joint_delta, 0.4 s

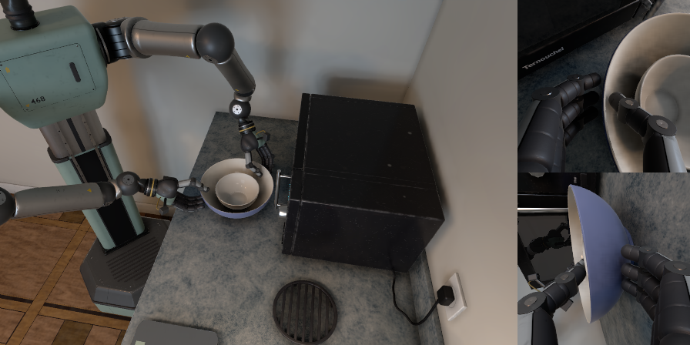R joints 67 6 -125 97 30 -36 -115, 453 252 83, 49 81 -33, -9 -33 -94, 40, tips 0 -30 145, 23 28 146, 0 28 146, -23 28 146. L joints 107 21 135 114 68 -33 -129, 474 487 80, 66 -4 -75, 8 -99 13, 10, tips 0 15 145, 23 -12 147, 0 -13 147, -23 -13 147. Torso joints 871. Camera 1134 -34 964, -54 42 -73, 59 81 2

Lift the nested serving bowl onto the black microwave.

R500500500500500500500491t500508499i500495499m500495499r500495499 L500500500500500500501490t500494498i500508499m500505499r500508499
